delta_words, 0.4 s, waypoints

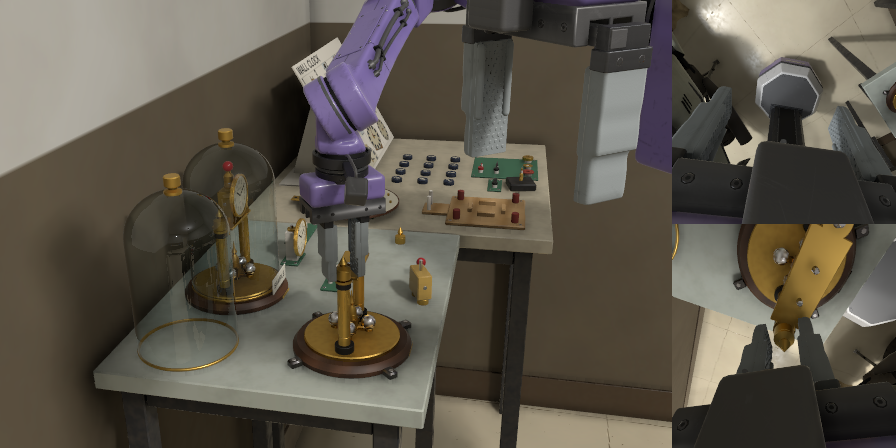R 2 407 871, 0 100 1, 94 0 35, 27. L 121 137 446, 0 100 0, -44 0 90, 94. Base. Camera 551, -1 37 93, 100 2 0

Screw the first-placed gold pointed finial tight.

R up 1 near 1 ccw 11 L right 0 B500500500
